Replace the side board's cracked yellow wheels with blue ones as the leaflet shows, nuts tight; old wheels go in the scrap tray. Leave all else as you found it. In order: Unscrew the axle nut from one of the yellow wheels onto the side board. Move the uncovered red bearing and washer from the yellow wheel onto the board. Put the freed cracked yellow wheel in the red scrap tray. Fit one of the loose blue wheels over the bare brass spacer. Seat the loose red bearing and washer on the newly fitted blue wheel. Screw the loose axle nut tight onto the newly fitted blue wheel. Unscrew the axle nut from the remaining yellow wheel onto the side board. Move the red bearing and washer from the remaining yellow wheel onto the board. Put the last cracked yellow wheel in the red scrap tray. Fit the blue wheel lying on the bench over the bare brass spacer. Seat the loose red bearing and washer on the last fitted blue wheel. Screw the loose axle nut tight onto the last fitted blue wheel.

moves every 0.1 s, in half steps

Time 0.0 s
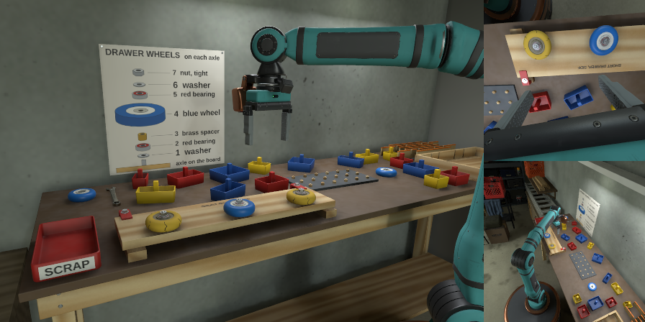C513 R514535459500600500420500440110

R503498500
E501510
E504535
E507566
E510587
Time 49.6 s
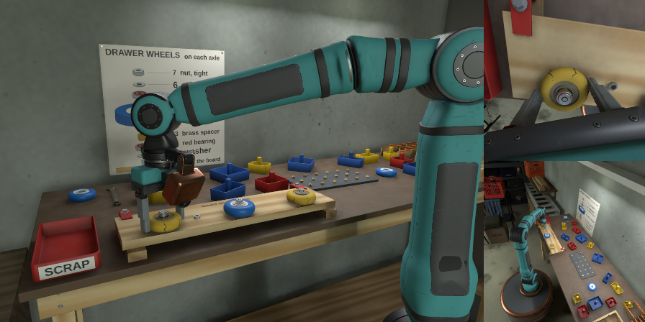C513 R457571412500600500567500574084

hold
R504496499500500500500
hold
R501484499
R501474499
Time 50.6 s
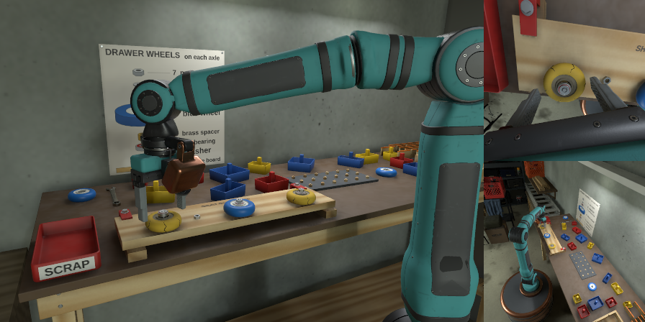C513 R457565412500600500567500574084

R501498499500500500460
R503498500500500500460
R503498500500500500460
R503496500500500500478
hold
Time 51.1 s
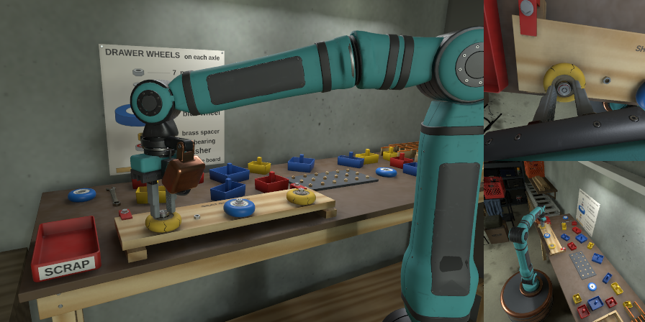C513 R457565412500600500567500574028

hold
hold
R503500500
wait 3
R501498499500500500472
hold
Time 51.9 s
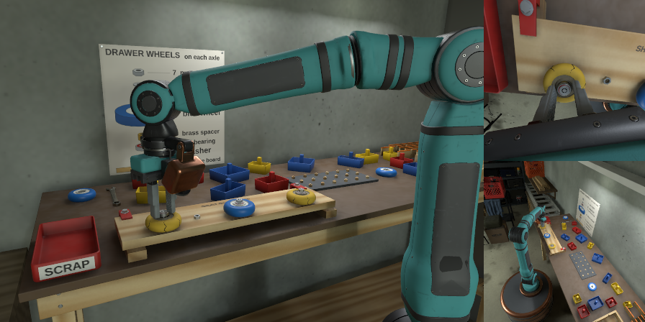C513 R457565412500600500567500574022

hold
hold
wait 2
R503496500500532500500
R503494500500568500500
R503494500500604500500
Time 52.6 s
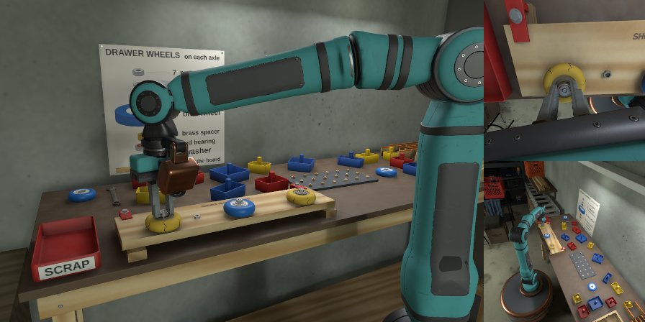C513 R457565412501600500582499557020

R503492500500624503500
R503490499501636503500
R503490499499640502500
R502490498500642500500
R502488498500642500500
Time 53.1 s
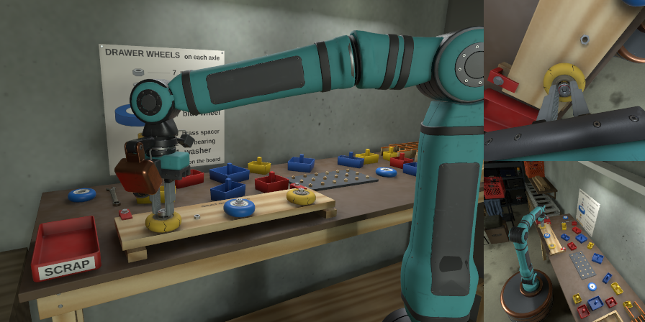C513 R457565412501600500592499461020

R502488499500642500500
R502486499501638502500
R502480499500618503500
R501472498500592503500
R503472499499556502500
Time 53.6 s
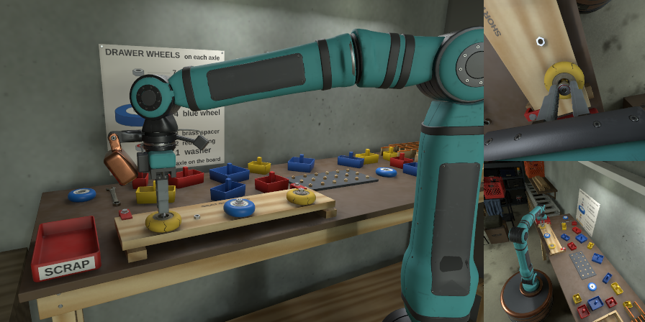C513 R457562412500600500529500404020

R503482499500528500500
hold
hold
hold
hold
R508490512
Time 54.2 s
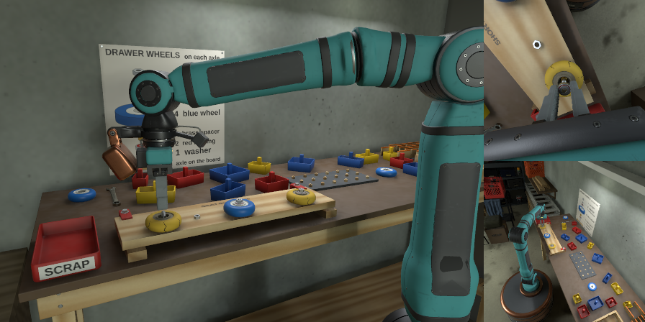C513 R457561412500600500522500402020

R514484528
R524484557
R533494581
R535516590
R533540581
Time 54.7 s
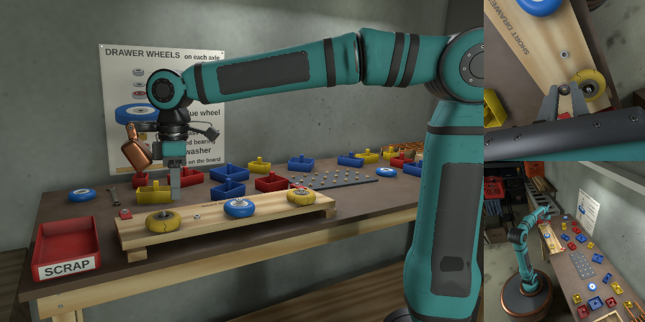C513 R462561426500600499522499403020

R523556554
R514558530
R508548512
R505536503
R504520499
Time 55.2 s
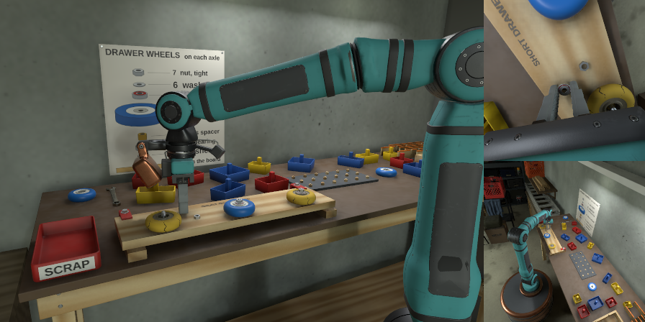C513 R464572432500600500522500403020

R502508498
hold
hold
R502498500500500500511
hold
hold
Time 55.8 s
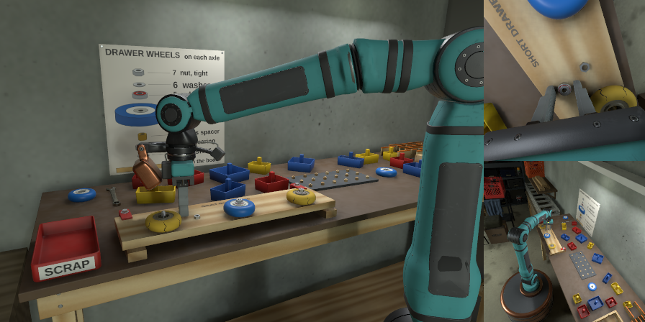C513 R464572432500600500522500403031

hold
hold
R502498498
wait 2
R502484498
R502470498500500500540
R501454496500500502540
R499448487500500500540
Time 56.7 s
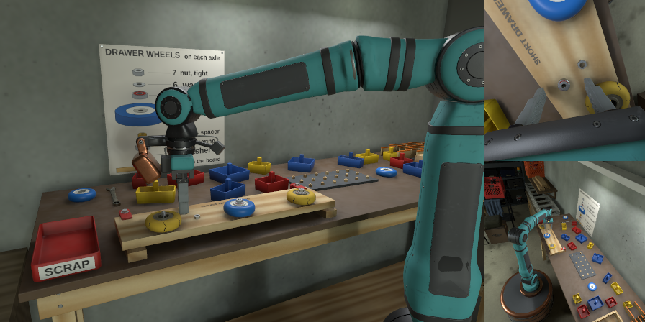C513 R464568431500600500522500403076

R488452462500500500527
R480462436
R472478418
R473488414
R477496429
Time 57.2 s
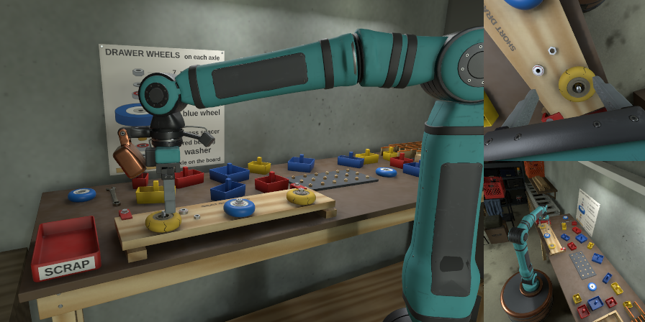C513 R459562417500600500522500403092

R485498449
R492498472
R499498487
R501506496
R502516500
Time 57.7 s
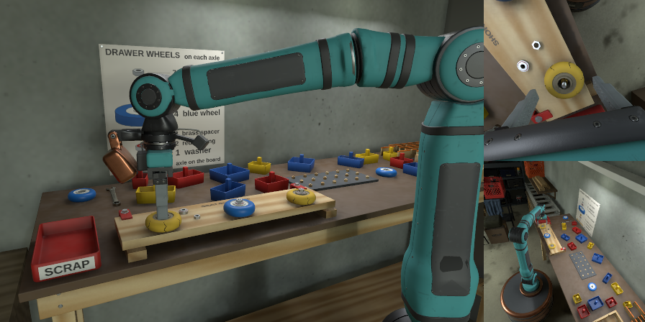C513 R457563412500600500522500403092

R502530500
R504540501
R504538499
R502530498
R502518498
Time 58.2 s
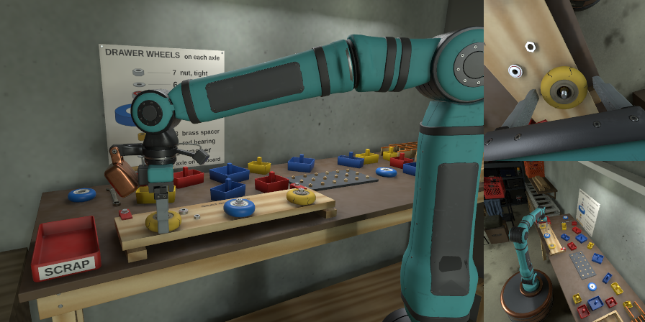C513 R457570412500600500522500403092

hold
hold
R502496500500500502460
R502496500500500502460
R502496500500500500460
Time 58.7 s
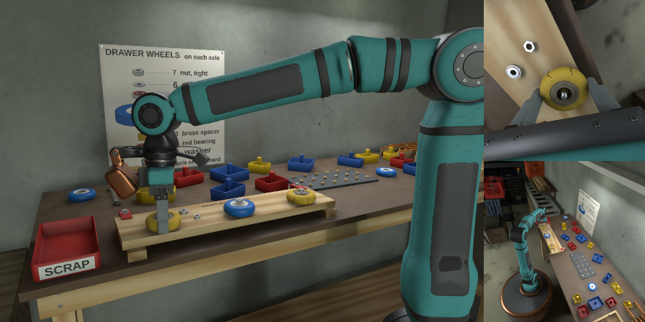C513 R457571412500600500522500403074

R502498500500500500490
R502498498500500500490
R504498499500500500490
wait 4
R502482500
R502464500
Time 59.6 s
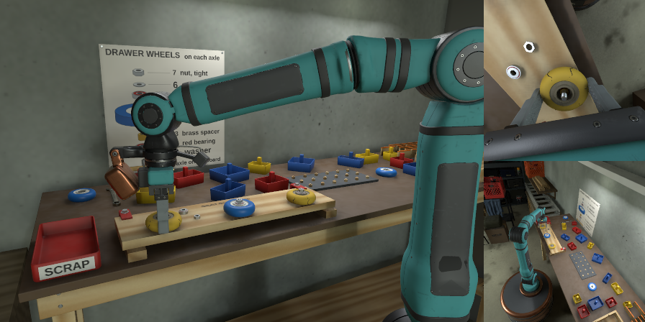C513 R457571412500600500522500403074

R500438500
R492424498
R466424498500496500500
R433436497500488500500
R399458495500468500500
